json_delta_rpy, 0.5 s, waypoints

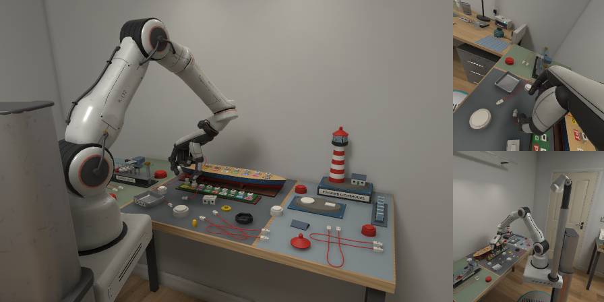R 536 -117 98, -21 12 -97, 44 90 1, 37, tips 22 25 171, 22 105 167, 9 62 106, -14 57 94, -30 56 84. Base. Camera -574 -410 534, 95 11 -29, 11 -99 -2

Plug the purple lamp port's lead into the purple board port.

{"arm": {"position": {"x": -7.0, "y": -6.0, "z": -1.7}, "rotation": {"roll": 1.5, "pitch": 0.4, "yaw": -35.6}, "grip": 0.09, "thumb": {"thumb_x": 2.3, "thumb_y": 16.6, "thumb_z": -16.6}, "index": {"index_x": 3.3, "index_y": -18.1, "index_z": -10.2}, "middle": {"middle_x": 0.0, "middle_y": 0.0, "middle_z": 0.1}, "ring": {"ring_x": 0.0, "ring_y": 0.0, "ring_z": -0.1}, "little": {"little_x": -0.4, "little_y": 0.2, "little_z": -0.2}}, "base": {"forward": 0.0, "left": -0.1, "turn_left": 0.0}}
